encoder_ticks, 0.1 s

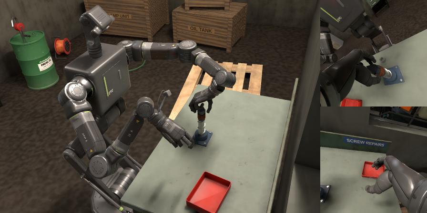R joints 45 26 -24 120 30 -104 65, 501 -154 240, 14 38 -91, 94 -34 0, 65, tips 15 7 124, 23 87 126, 6 87 125, -10 40 66, -21 39 60. L joints 92 19 -94 57 123 -110 -125, 479 126 188, -1 -1 -100, 98 22 -1, 48, tips 15 -16 124, 23 -78 125, 6 -78 125, -10 -40 66, -22 -39 59. Torso joints 315. Base. Camera 870 -956 1072, -40 70 -59, 89 44 -8
2556,2348,1779,3410,2389,867,2792,65,15,7,124,23,87,126,6,87,125,-10,40,66,-21,39,60,3097,2260,977,2697,3450,800,629,48,15,-16,124,23,-78,125,6,-78,125,-10,-40,66,-22,-39,59,315,0,0,2048

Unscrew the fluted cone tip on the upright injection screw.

2555,2348,1779,3410,2389,868,2792,66,15,6,124,24,87,126,6,87,125,-10,40,66,-21,39,60,3159,2187,850,2695,3413,746,334,48,15,-15,124,23,-78,125,6,-78,126,-10,-40,66,-21,-39,59,315,0,0,2048
